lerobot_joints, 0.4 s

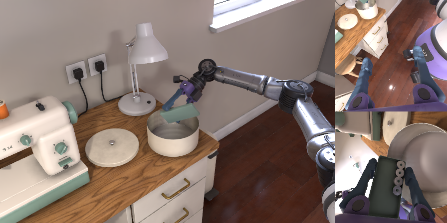R joints 69 88 -65 67 -38 72 23, 495 -597 879, 60 60 -54, -46 -30 -84, 69. L joints 77 30 -38 107 -66 89 -9, 394 52 1026, -15 -76 -63, -99 8 14, 100. Torso joints 39. Camera 424 331 1566, 8 -80 -59, -100 -9 -1
{"right_j1.pos": 68.8, "right_j2.pos": 88.2, "right_j3.pos": -64.8, "right_j4.pos": 67.5, "right_j5.pos": -38.1, "right_j6.pos": 71.9, "right_j7.pos": 22.7, "right_grip.pos": 69, "left_j1.pos": 77.2, "left_j2.pos": 30.3, "left_j3.pos": -38.3, "left_j4.pos": 106.8, "left_j5.pos": -66.1, "left_j6.pos": 89.0, "left_j7.pos": -9.2, "left_grip.pos": 100, "t1.pos": 38.9}

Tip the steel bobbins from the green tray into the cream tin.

{"right_j1.pos": 64.1, "right_j2.pos": 89.8, "right_j3.pos": -67.1, "right_j4.pos": 66.0, "right_j5.pos": -22.5, "right_j6.pos": 69.4, "right_j7.pos": 42.2, "right_grip.pos": 61, "left_j1.pos": 77.2, "left_j2.pos": 30.3, "left_j3.pos": -38.4, "left_j4.pos": 106.8, "left_j5.pos": -66.2, "left_j6.pos": 89.0, "left_j7.pos": -9.2, "left_grip.pos": 100, "t1.pos": 38.9}
